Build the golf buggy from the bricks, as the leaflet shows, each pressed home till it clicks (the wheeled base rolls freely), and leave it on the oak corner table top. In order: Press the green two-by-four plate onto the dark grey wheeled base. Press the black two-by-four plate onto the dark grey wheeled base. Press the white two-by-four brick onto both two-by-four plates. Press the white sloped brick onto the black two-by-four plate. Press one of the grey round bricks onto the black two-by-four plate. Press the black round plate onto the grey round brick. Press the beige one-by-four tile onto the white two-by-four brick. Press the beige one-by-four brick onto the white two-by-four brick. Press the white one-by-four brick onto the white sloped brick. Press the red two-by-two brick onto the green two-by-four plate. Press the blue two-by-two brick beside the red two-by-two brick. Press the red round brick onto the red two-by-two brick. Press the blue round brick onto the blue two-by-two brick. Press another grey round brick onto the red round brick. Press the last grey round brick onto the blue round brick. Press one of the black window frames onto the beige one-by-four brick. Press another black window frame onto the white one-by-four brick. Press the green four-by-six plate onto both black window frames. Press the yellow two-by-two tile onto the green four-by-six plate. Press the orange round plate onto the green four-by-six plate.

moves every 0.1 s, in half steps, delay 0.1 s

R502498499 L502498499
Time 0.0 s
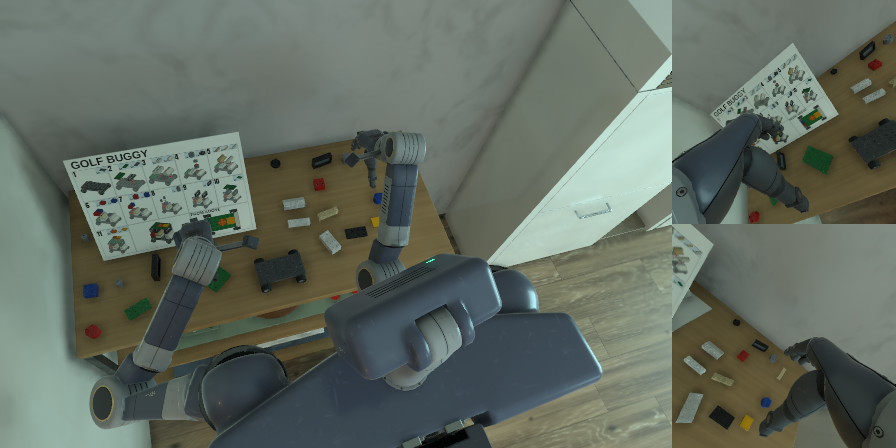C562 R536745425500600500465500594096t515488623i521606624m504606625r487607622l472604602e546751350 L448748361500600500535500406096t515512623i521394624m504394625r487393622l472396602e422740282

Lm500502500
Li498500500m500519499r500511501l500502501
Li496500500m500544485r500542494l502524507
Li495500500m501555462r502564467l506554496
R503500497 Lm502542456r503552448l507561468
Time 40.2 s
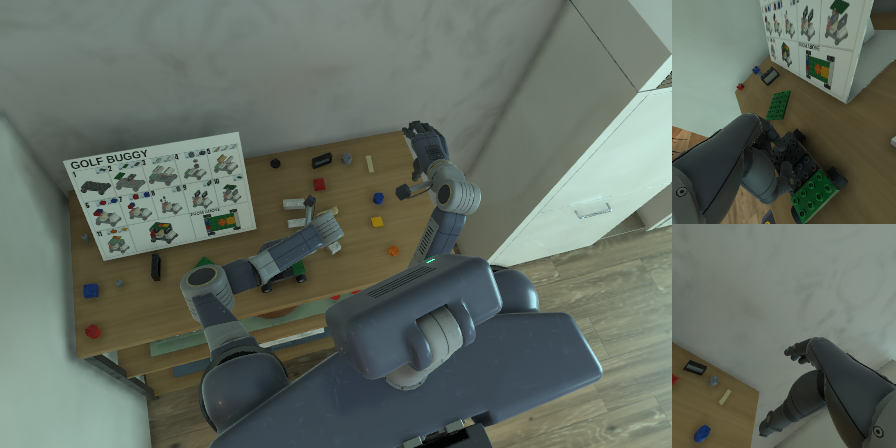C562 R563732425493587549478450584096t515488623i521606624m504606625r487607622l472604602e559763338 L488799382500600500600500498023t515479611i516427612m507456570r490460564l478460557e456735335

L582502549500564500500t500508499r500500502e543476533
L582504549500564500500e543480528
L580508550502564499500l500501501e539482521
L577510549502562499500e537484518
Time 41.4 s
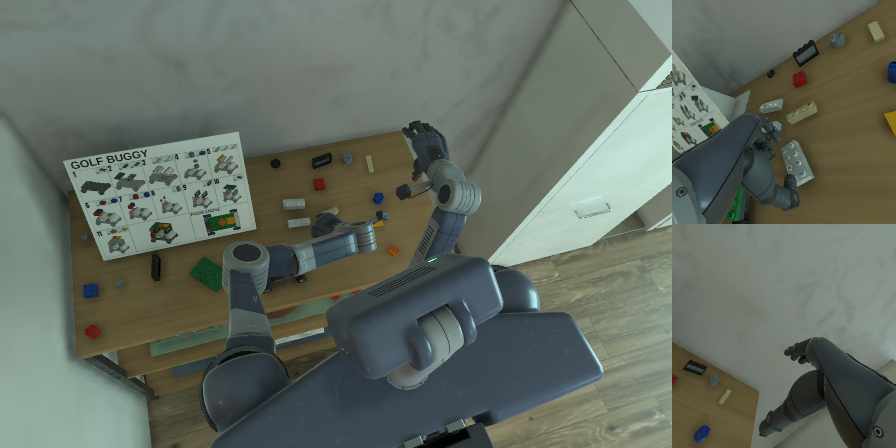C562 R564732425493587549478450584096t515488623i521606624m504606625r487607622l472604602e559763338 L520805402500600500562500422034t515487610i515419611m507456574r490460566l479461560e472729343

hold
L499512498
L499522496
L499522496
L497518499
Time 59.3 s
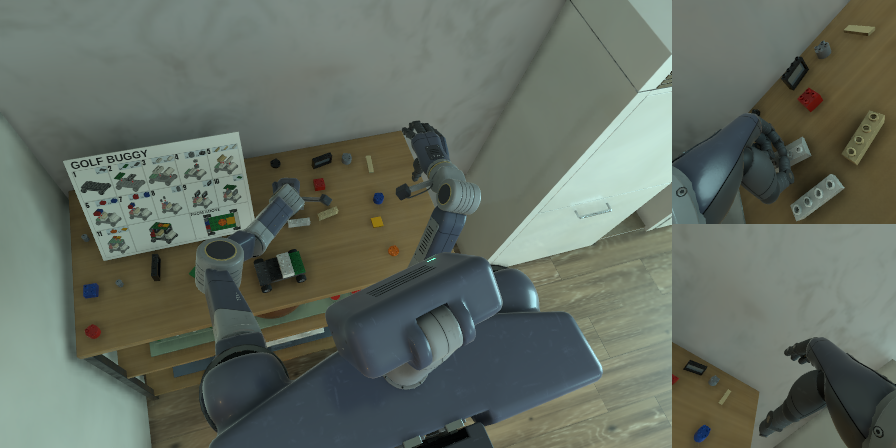C562 R563732425493587549478450584096t515488623i521606624m504606625r487607622l472604602e559763338 L492811432500600500505500400000t517463606i519447607m506457570r491460563l479461556e459725343

Lm500500499r499499498
hold
L499490496
L499480496
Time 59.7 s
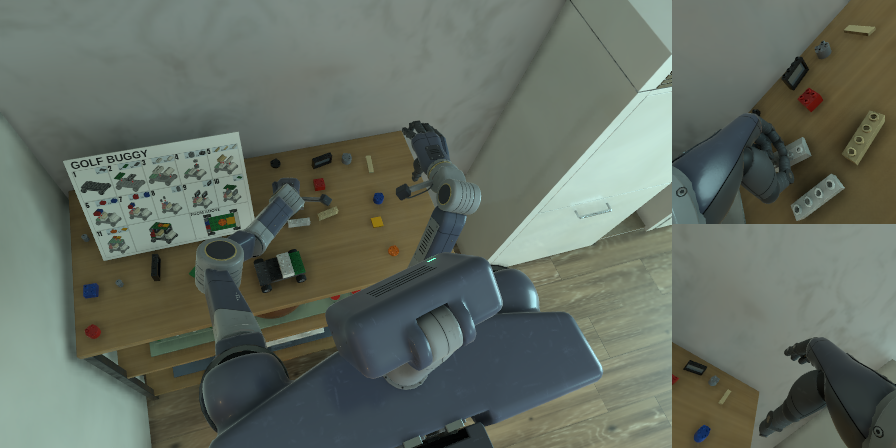C562 R563732425493587549478450584096t515488623i521606624m504606625r487607622l472604602e559763338 L491810432500600500505500400000t517463606i519447607m506457568r490459560l479460554e459725342

L499464492500496500500
L498452484499488498500e470466499
L492442464499468498500e463462499
L487440445500448500500i500503499m500499499e464466495
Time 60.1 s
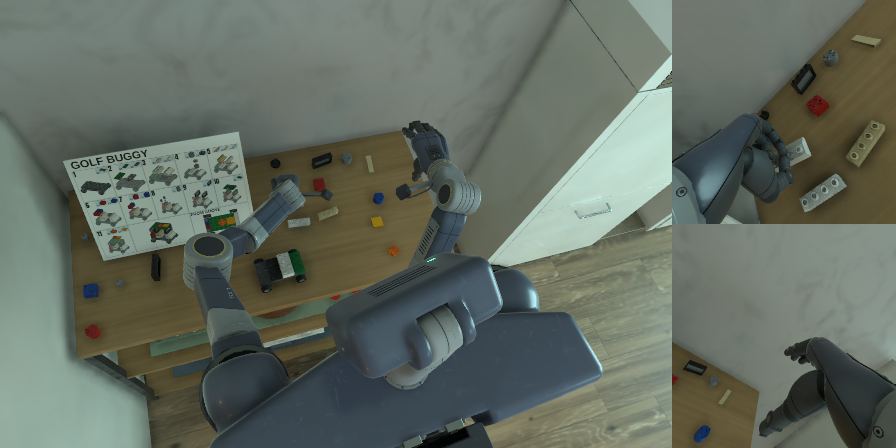C562 R563732425493587549478450584096t515488623i521606624m504606625r487607622l472604602e559763338 L491802429500600500513500401000t517463606i519447607m506457568r490459560l479460554e455720343

L482450434501438502500r500499499l500500499e474476495
L480462428498434501500t501496498i501504498m500499498r500499498e488490498
L482474427498434501500m500500498l500499498e495498498
L481482426498434501500t501495498m500500497r500499498e499502498
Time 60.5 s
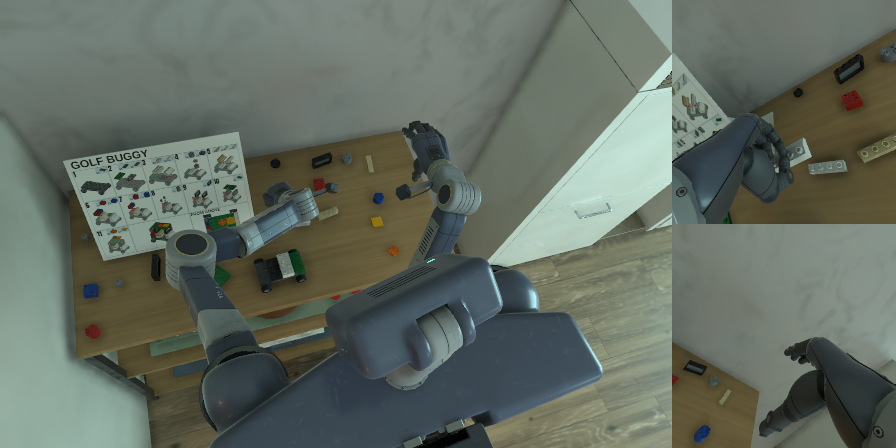C562 R563732425493587549478450584096t515488623i521606624m504606625r487607622l472604602e559763338 L487792413500600501561501421000t517463606i519447608m506456566r490458559l478459553e447715341

L481488426498434501500r500499498l500499498e504508499
L483492423497434499500m500499498r500499498e503514497
L483498423497436499500e505522496
L481502426498434501500e503526492
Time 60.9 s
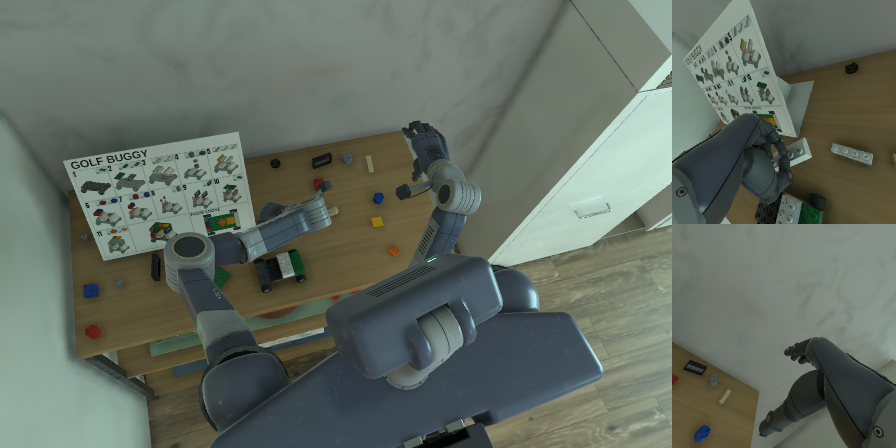C562 R563732425493587549478451584096t515488623i521606624m504606625r487607622l472604602e559763338 L483789399501600501589500455000t517463606i520447608m506455564r490457557l478458551e447716340

L481508426498434501500e505532490
L481512426497434499500e501536487
L484520427497434499500e502540482
L484528433496438500500e503542480
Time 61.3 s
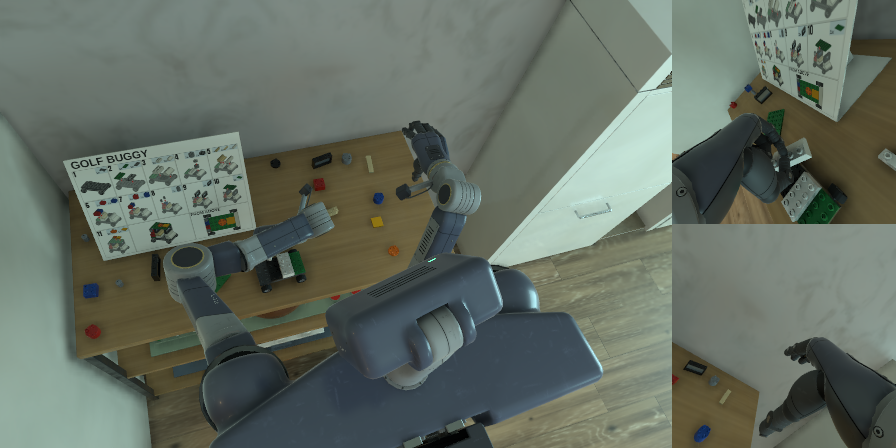C562 R563732425493587549478450584096t515488623i521606624m504606625r487607622l472604602e559763338 L478792381500600501600500510000t517463606i520447608m506455563r490457556l478458551e446725336

L489536451496454501500e503538481
L494536468498472501500e506530487
L498522484500486500500e503514492
hold
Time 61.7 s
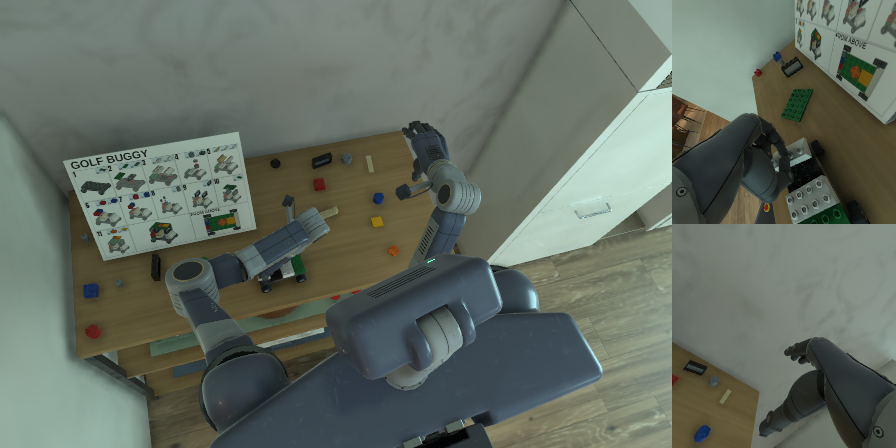C562 R563732425493587549478450584096t515488623i521606624m504606625r487607622l472604602e559763338 L476799374500600501594500534000t517463606i520447608m506455563r490457556l478458551e447731333

hold
L501500497
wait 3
L500500500
hold
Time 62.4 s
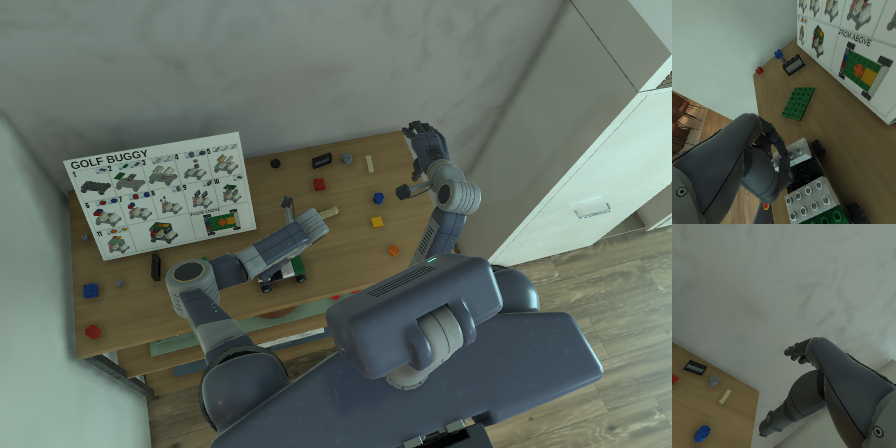C562 R563732425493587549478450584096t515488623i521606624m504606625r487607622l472604602e559763338 L476799374500600500594500534000t517463606i520447608m506455563r490457556l478458551e447731333

hold
hold
L499500496496492501500
L499502496495486504500
L499502498493484505500
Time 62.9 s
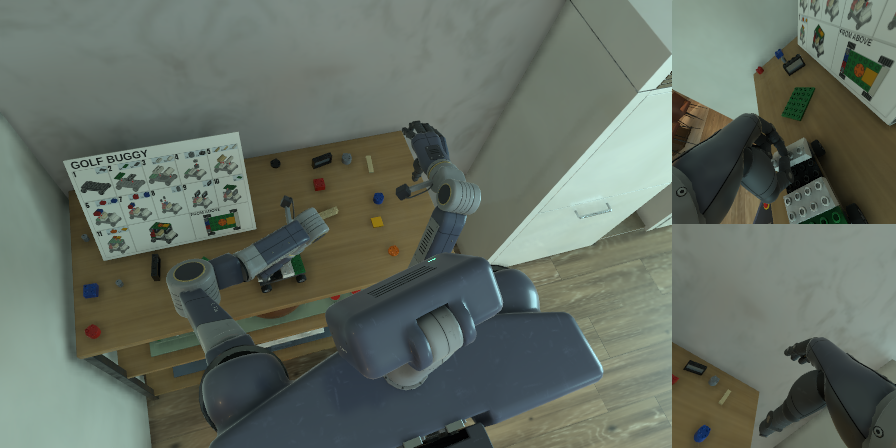C562 R563732425493587549478450584096t515488623i521606624m504606625r487607622l472604602e559763338 L476799374499600499593502538000t517463606i520447608m506455563r490457556l478458551e449732334

L499502498493484505500
L501506497497490503500
L502510499
L502508499
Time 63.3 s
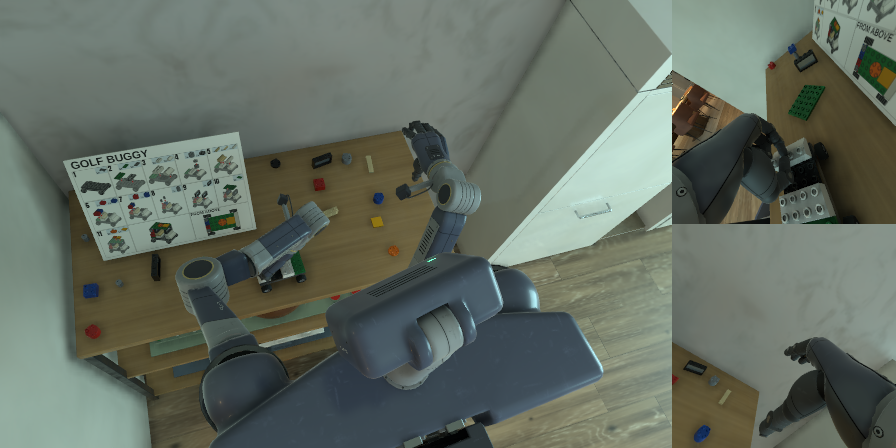C562 R563732425493587549478450584096t515488623i521606624m504606625r487607622l472604602e559763338 L476801374496600495589506546000t517463606i520447608m506455563r490457556l478458551e452733335

L501504497
L501504497
L499506498
hold
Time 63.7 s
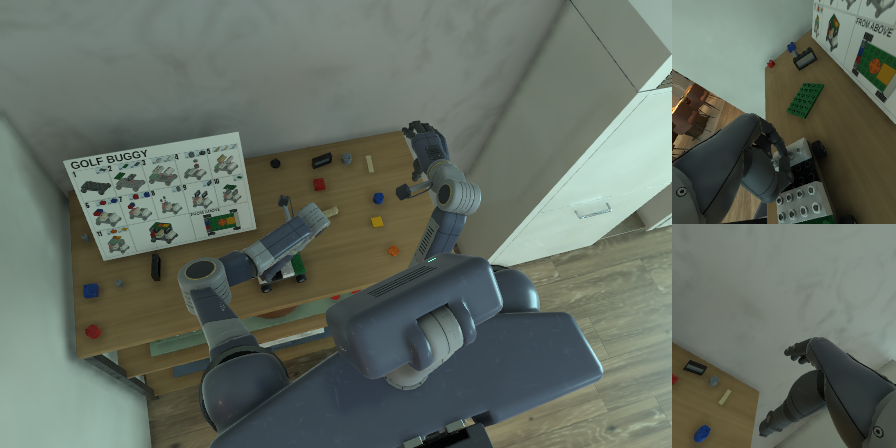C562 R563732425493587549478450584096t515488623i521606624m504606625r487607622l472604602e559763338 L476802374496600495589506546000t517463606i520447608m506455563r490457556l478458551e453733335

hold
hold
L501500497t501498499i500502498
L501498497t500500501i500501500
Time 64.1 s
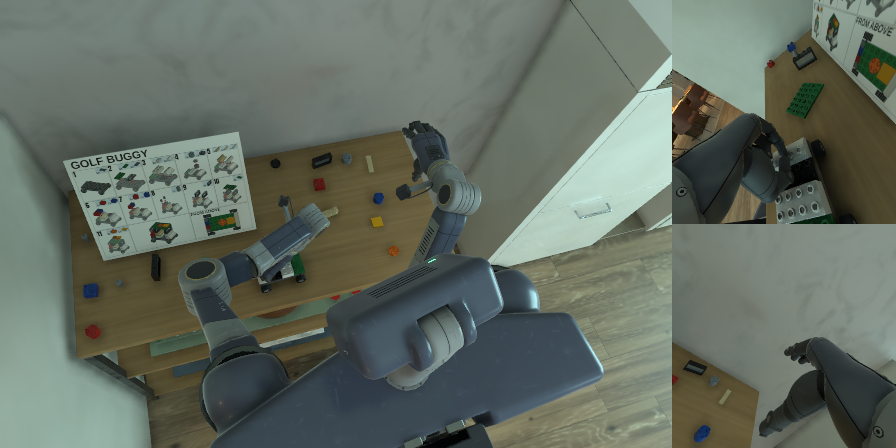C562 R563732425493587549478450584096t515488623i521606624m504606625r487607622l472604602e559763338 L476802374496600495589506546000t517463606i520447607m506455563r490457556l478458551e452733335

L499496498t500502500i500498500
L499494498t500503500i500497500
L501492497t500505500i500495500
L501492497i499493500m500501504r500501502l501502502
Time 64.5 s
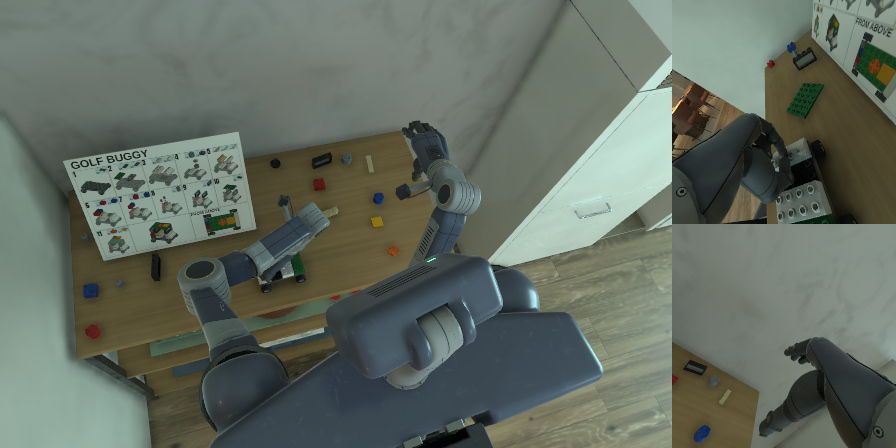C562 R563732425493587549478450584096t515488623i521606624m504606625r487607622l472604602e559763338 L476802374496600495589505546000t517465606i519445607m506455563r490457556l478458551e452733335

L499494498m500500506r500503504l500501503
Lm500500506r500502506l501502506
Lm500500506r500501503
Lm500501505r500500502l500500503
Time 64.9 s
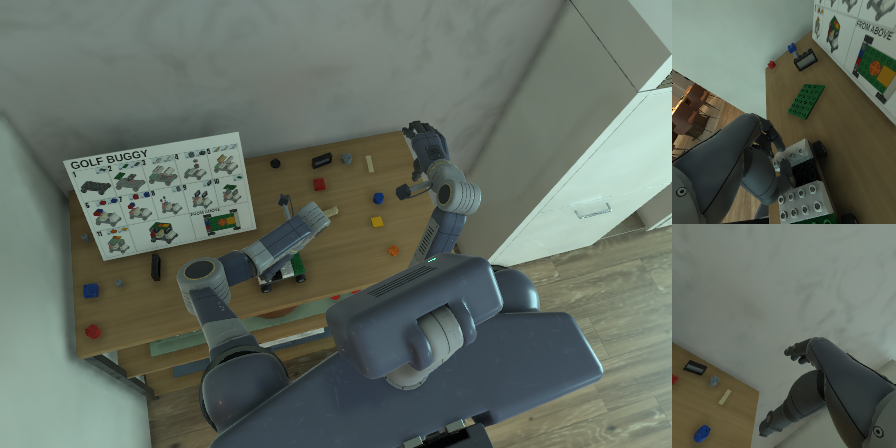C562 R563732425493587549478450584096t515488623i521606624m504606625r487607622l472604602e559763338 L476801374496600495589505546006t517468607i518439607m506455569r490460561l478460556e452733335

L501498497502502499500m500501504r500500502l500500502
L506498500505514496500l500500502
L511500500508524493500r500500502
L508504499507518495500r500500502
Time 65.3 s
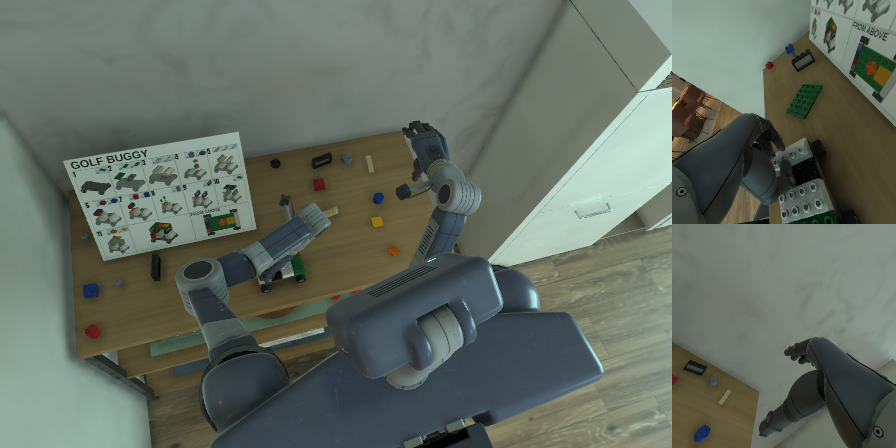C562 R563732425493587549478450584096t515488623i521606624m504606625r487607622l472604602e559763338 L477801374498600498592503539005t517468607i518439607m506456574r490460564l478461559e450733334

L501510497r500500502e496498500
L499512498
L500512500i499499501r500500501
L501512497
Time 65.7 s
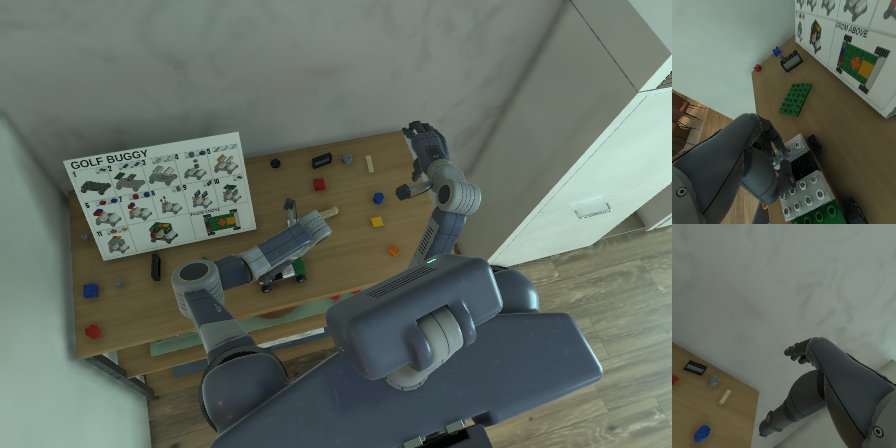C562 R563732425493587549478450584096t515488623i521606624m504606625r487607622l472604602e559763338 L478802374500600500594500534005t517468607i518439607m506456574r490460565l478461559e449733334

L501514497
L501520497
L499522498i499496505
L499524498i498495506
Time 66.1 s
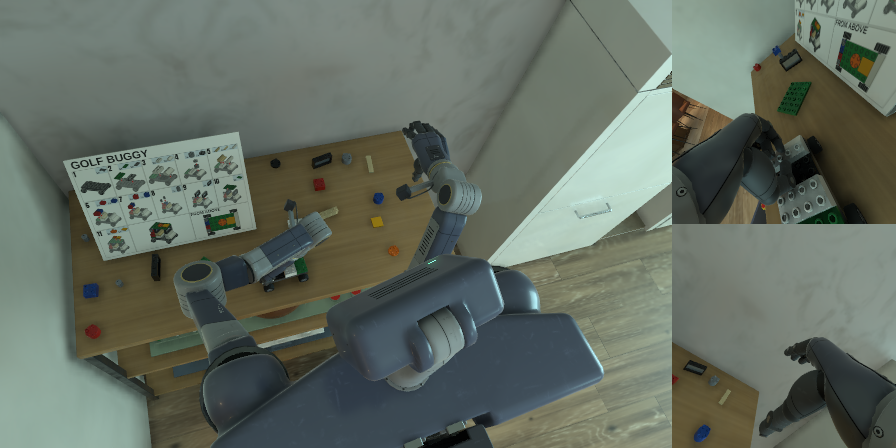C562 R564732425493587549478450584096t515488623i521606624m504606625r487607622l472604602e559763338 L478804374499600500594501534004t517468607i519442603m506456574r490460566l478461559e450734334

L499526498t501499500i498494507
L499526498i498493508
L499522498499500496500i498492509
L500512500
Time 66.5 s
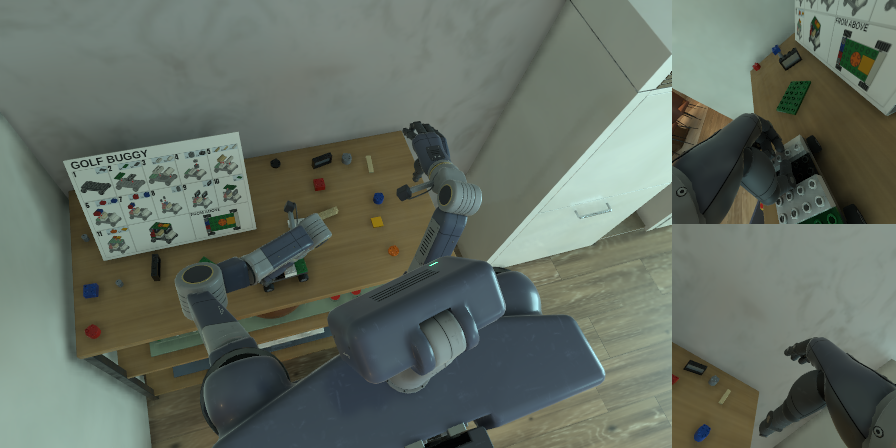C562 R564732424493587549478450584096t515488623i521606624m504606625r487607622l472604602e559763338 L478805374499600501594501534004t517468606i519442603m506456574r490460566l478461559e450734333

L502502499i497491510
L499498498i497490511
L499496498i497490509
L501498497i498490507
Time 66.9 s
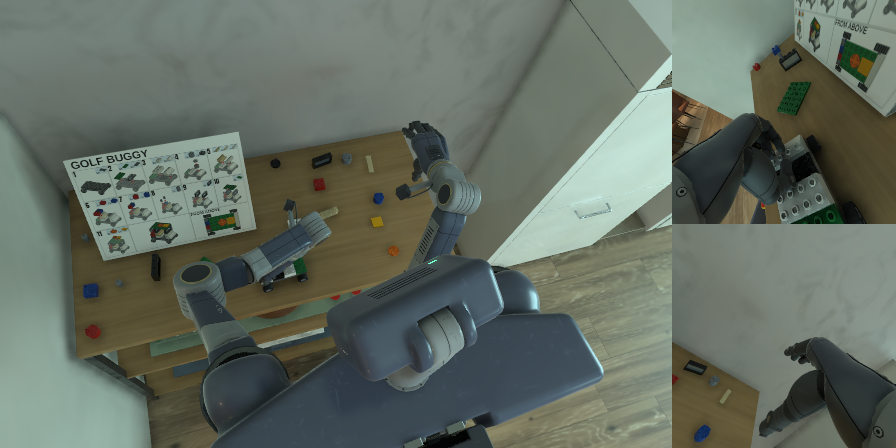C562 R563732425493587549478451584096t515488623i521606624m504606625r487607622l472604602e559763338 L478803374500600500594500534004t518467607i518439608m506456574r490460566l478461559e450734333

L500500496
Li499494503
Li499497502
Lt499500500i499499501
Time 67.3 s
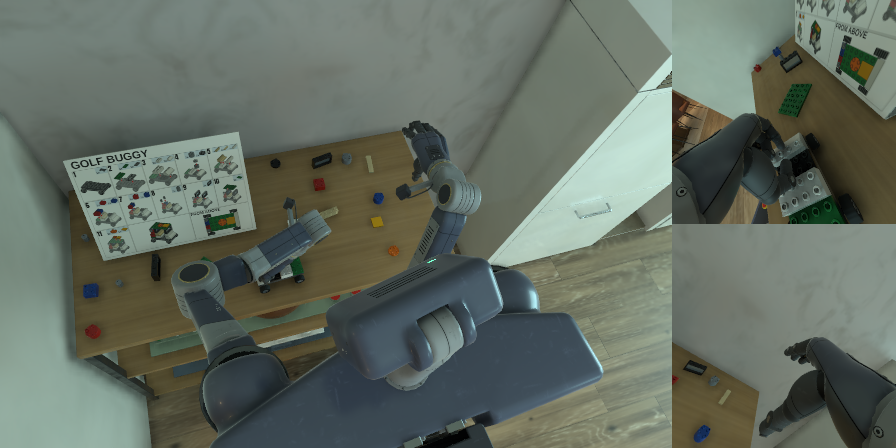C562 R563732425493587549478450584096t515488623i521606624m504606625r487607622l472604602e559763338 L478802374500600500594500534008t518467607i517433612m506456574r490460566l478461559e449733333

Li499500500
Li500501499
Li500501499
Li500502499
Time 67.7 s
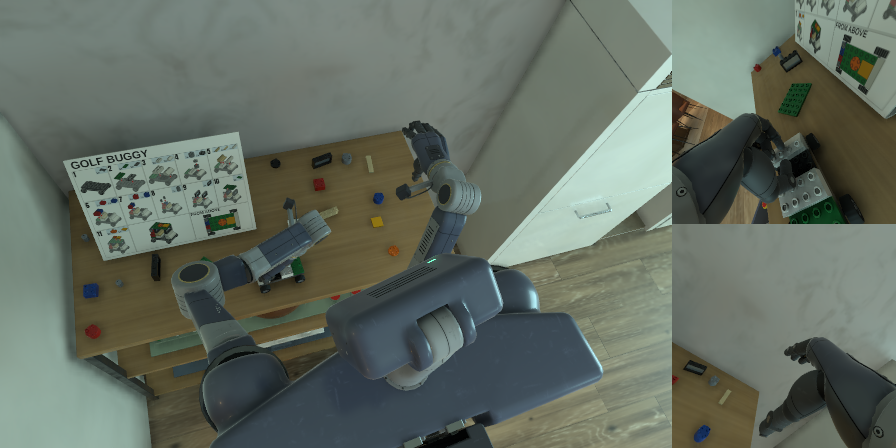C562 R563732425493587549478450584096t515488623i521606624m504606625r487607622l472604602e559763338 L478802374500600500594500534007t517467607i517435611m506456574r490460566l478461559e449733333

Li500502499
Li500502499
L501500497i500502499
Li500502499
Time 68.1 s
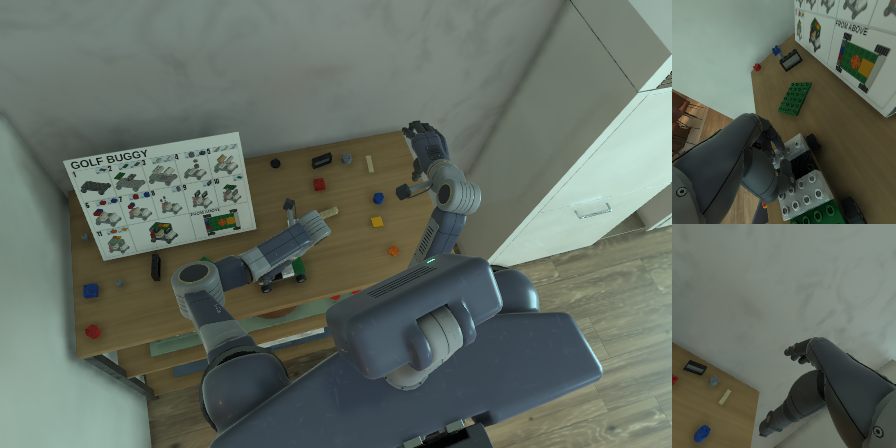C562 R563732425493587549478450584096t515488623i521606624m504606625r487607622l472604602e559763338 L478803374500600500594500534006t517467607i518437609m506456574r490460566l478461559e449734333

L501504497i500501499
L499510498e503498503
L499514498e504498505
L500516500
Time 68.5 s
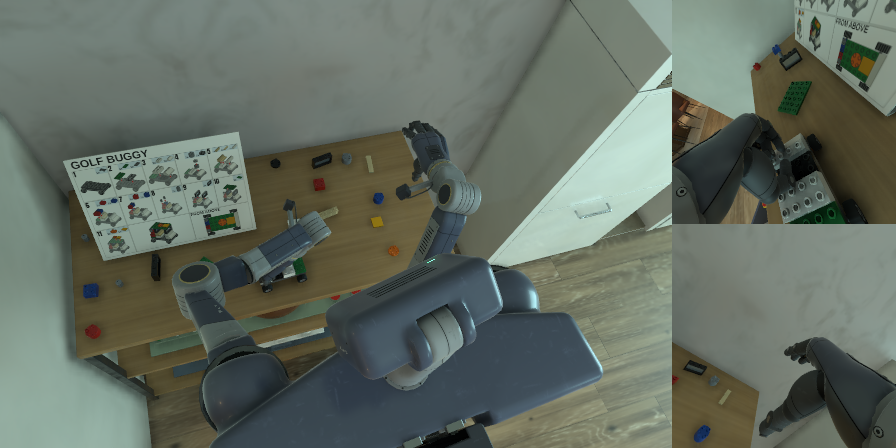C562 R564732425493587549478450584096t515488623i521606624m504606625r487607622l472604602e559763338 L478804374500600500594500534004t517467606i518440606m506456574r490460566l478461559e450733334

L500520500
L500522500i499496505
L500526500t501500500i499495506
L500530500i498493506
